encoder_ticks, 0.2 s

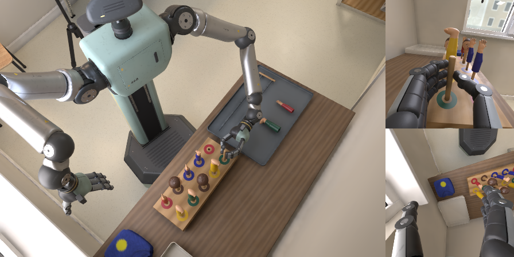R joints -5 141 11 103 -77 49 27, 431 -441 462, 0 0 -100, 0 100 0, 126, tips 0 -75 145, 23 74 147, 0 74 147, -23 74 147. L joints 32 52 -68 88 -7 46 135, 521 95 118, 22 -97 -1, -97 -22 4, 8, tips 0 14 144, 23 -10 146, 0 -11 147, -23 -12 146. Torso joints 770. Base. Camera 882 -292 1454, -37 24 -90, 64 76 -6
1988,3652,2172,3222,1176,2611,2356,126,0,-75,145,23,74,147,0,74,147,-23,74,147,2416,2642,1271,3047,1965,2571,3584,8,0,14,144,23,-10,146,0,-11,147,-23,-12,146,770,0,0,2048

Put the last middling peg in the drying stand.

1988,3652,2172,3222,1175,2611,2356,126,0,-75,145,23,74,147,0,74,147,-23,74,147,2415,2639,1270,3043,1965,2573,3581,0,0,4,140,23,-4,144,0,-5,144,-23,-5,143,770,0,0,2048
